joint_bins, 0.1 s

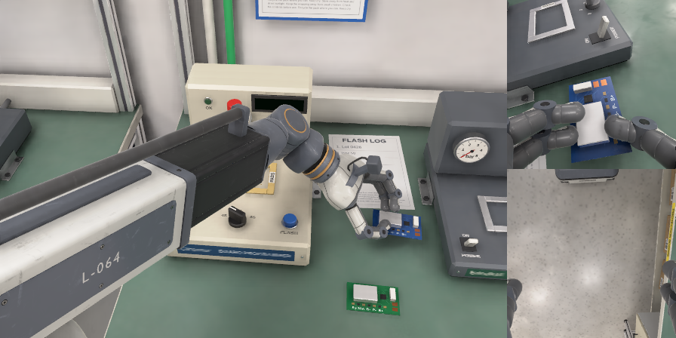R joints -18 114 240 0 -114 -72, 623 18 422, 0 0 -100, 0 100 0, 126, tips 0 -75 146, 12 74 147, -12 74 147. L joints 63 71 150 54 -61 -17, 482 634 50, 76 -7 -64, -26 -94 -21, 18, tips 0 19 130, 12 -13 129, -12 -18 131. Torso joints 684. Camera 331 47 696, -9 73 -68, 99 11 -3

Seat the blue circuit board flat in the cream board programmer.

128 128 128 128 128 128 255 128 128 128 128 128 128 128 128 128 128 132 126 126 126 131 7 128 128 128 128 128 128 128 128 128 128
